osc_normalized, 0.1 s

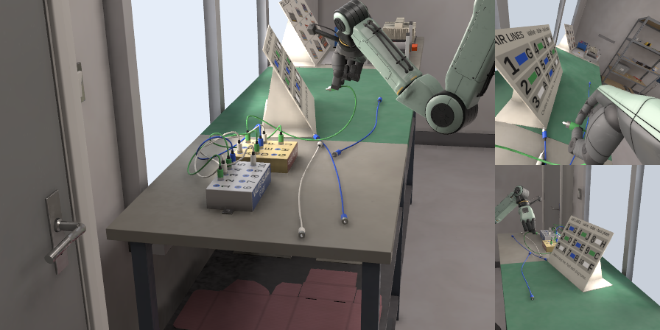R 498 -313 160, 21 -3 -98, -15 -99 0, 0, tips 22 41 129, 24 67 132, 8 54 76, -13 52 68. Base. Camera 274 1637 673, 23 -91 -35, -97 -23 -4

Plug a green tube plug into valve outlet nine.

[0.135, 0.033, 0.086, -0.003, 0.075, 0.171, 1.00, 0.000, 0.000, 0.000, 0.000, 0.000, 0.000, 0.000, 0.000, 0.000, 0.000, 0.000, 0.000, 0.000, 0.000, 0.000]
